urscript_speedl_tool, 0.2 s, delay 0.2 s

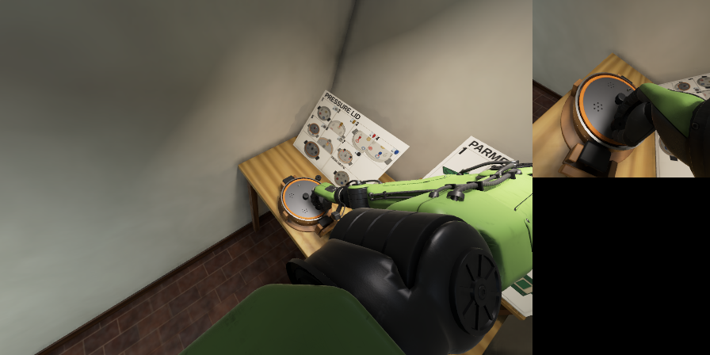R 203 704 373, 1 100 -1, -53 1 85, 18, tips 15 28 124, 24 62 126, 6 60 125, -10 41 61. Base. Head -37 54. Camera 785, 0 81 58, 100 0 0

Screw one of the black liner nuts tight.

speedl(in_tool([-0.002, 0.000, 0.001, -0.05, 0.00, 1.81]), a=5)
rq_move(248)
set_thumb([0.000, 0.000, 0.000])
set_index([0.000, 0.000, 0.000])
set_middle([0.000, 0.000, 0.000])
set_ring([0.000, 0.003, -0.005])
set_base([0.000, 0.000, 0.00])
set_head([0.00, 0.00])
